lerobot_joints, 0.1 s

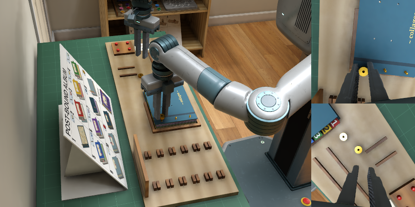R joints 78 44 -83 103 -98 91 18, 604 -247 105, 0 0 -100, 64 -77 0, 20. L joints 71 22 -75 91 -107 97 165, 634 78 78, 0 0 -100, -98 -17 0, 19. Torso joints 753. Base. Camera 959 926 924, -25 -71 -66, -95 31 3
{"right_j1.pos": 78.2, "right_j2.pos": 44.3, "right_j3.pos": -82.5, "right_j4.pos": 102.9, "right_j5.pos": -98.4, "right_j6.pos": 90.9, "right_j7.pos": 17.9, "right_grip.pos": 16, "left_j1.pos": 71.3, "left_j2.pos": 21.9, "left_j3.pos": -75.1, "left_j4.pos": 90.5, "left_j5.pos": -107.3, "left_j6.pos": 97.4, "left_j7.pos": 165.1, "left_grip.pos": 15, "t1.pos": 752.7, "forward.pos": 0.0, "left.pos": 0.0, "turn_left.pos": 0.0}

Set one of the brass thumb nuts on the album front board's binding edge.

{"right_j1.pos": 78.2, "right_j2.pos": 44.3, "right_j3.pos": -82.5, "right_j4.pos": 103.0, "right_j5.pos": -98.4, "right_j6.pos": 90.8, "right_j7.pos": 17.9, "right_grip.pos": 16, "left_j1.pos": 70.5, "left_j2.pos": 21.9, "left_j3.pos": -75.5, "left_j4.pos": 90.2, "left_j5.pos": -108.2, "left_j6.pos": 96.5, "left_j7.pos": 165.2, "left_grip.pos": 0, "t1.pos": 752.8, "forward.pos": 0.0, "left.pos": 0.0, "turn_left.pos": 0.0}
